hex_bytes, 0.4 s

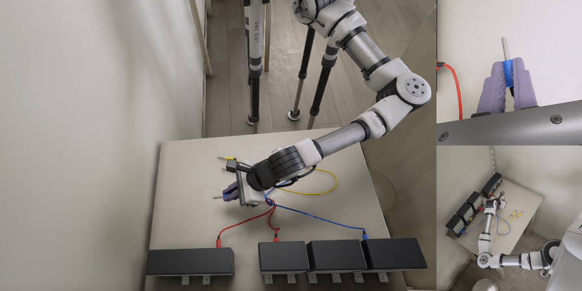R -70 696 225, -67 74 -6, -9 0 100, 10. Base. Camera 782, -12 87 48, 99 14 0

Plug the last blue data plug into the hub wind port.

9737D791CBB984B3FEFEE800800800
